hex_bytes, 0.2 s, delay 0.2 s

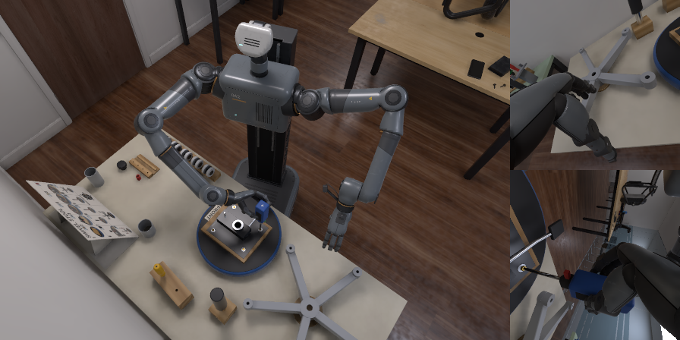R 8 1284 617, 66 54 -52, 62 0 79, 35, tips 12 20 123, 26 71 125, 6 72 124, -15 74 121. L 289 1313 537, 0 100 0, 33 0 94, 96, tips 17 13 122, 29 -106 123, 6 -107 125, -18 -107 121. Base. Camera 1516, -1 84 54, 100 1 0

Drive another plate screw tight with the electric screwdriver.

80580380C800800800CA0800800800800800800800800800800800800800800800800800800000800800800800800800800800800800800800800800800
